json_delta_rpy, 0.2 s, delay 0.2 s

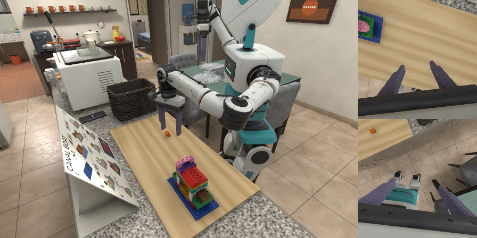R 275 -131 333, 0 0 -100, 0 -100 0, 128. L 453 273 113, 0 0 -100, 82 -58 -1, 74. Base. Camera 416 982 601, 0 -85 -52, -100 2 -3

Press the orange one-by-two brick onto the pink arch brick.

{"left": {"position": {"x": 7.4, "y": -31.6, "z": -22.1}, "rotation": {"roll": -0.3, "pitch": 0.1, "yaw": -9.3}}}
